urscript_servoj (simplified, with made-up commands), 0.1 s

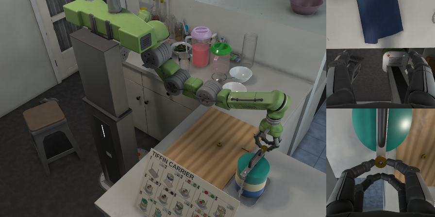R joints 83 44 36 33 121 147 -55, 148 -780 202, -1 0 -100, -5 100 0, 21, tips 18 -18 146, 18 19 146, -18 5 142, -18 -5 142. L joints 10 -25 88 54 71 -161 151, 459 263 151, 0 0 -100, 0 -100 0, 126, tips 18 74 147, 18 -74 147, -18 -74 147, -18 74 147. Torso joints 703. Base. Camera -818 -1088 1253, 54 52 -66, 66 -75 -5
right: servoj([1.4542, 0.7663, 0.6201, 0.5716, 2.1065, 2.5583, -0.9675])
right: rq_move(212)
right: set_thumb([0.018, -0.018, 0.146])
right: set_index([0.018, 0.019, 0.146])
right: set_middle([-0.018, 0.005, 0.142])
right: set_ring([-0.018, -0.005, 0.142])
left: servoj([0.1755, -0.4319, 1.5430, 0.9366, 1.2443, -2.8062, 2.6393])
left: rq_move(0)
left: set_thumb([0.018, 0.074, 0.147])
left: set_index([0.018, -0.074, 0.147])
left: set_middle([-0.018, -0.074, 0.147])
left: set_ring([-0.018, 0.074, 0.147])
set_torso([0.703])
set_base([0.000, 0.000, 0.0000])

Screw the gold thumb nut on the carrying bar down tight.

right: servoj([1.4552, 0.7724, 0.5992, 0.5962, 2.1036, 2.5654, -0.8859])
right: rq_move(242)
right: set_thumb([0.018, 0.003, 0.137])
right: set_index([0.018, -0.011, 0.132])
right: set_middle([-0.018, -0.011, 0.134])
right: set_ring([-0.018, 0.010, 0.133])
left: servoj([0.1761, -0.4312, 1.5422, 0.9365, 1.2443, -2.8061, 2.6386])
set_base([0.000, 0.000, 0.0006])
